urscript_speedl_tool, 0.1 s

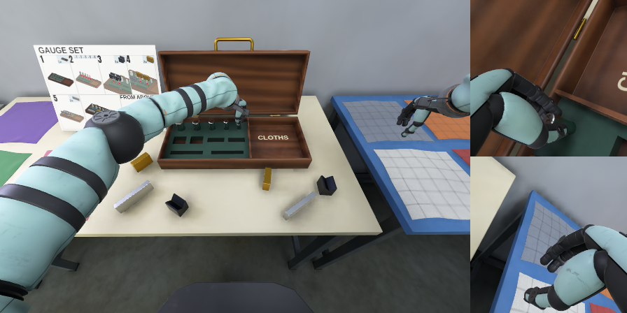R 450 335 373, 0 100 1, 34 -1 94, 32, tips 13 17 105, 18 62 105, 4 62 105. L 17 451 538, 2 100 -1, -42 0 -91, 7, tips 13 -27 104, 18 -48 106, 3 -47 105. Base. Head 0 43. Camera 517, 0 77 63, 100 0 0

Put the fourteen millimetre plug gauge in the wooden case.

speedl(in_tool([0.000, 0.000, 0.000, 0.00, 0.00, 0.00]), a=5) # right
rq_move(153) # right
set_thumb([0.000, 0.000, 0.000]) # right
set_index([0.000, 0.000, 0.000]) # right
set_middle([0.000, 0.000, 0.000]) # right
speedl(in_tool([0.000, -0.001, 0.022, 0.00, 0.00, 0.00]), a=5) # left
rq_move(255) # left
set_thumb([0.000, -0.010, 0.000]) # left
set_index([0.005, 0.014, -0.001]) # left
set_middle([0.000, 0.000, 0.000]) # left
set_base([0.000, 0.000, 0.00])
set_head([0.00, 0.00])
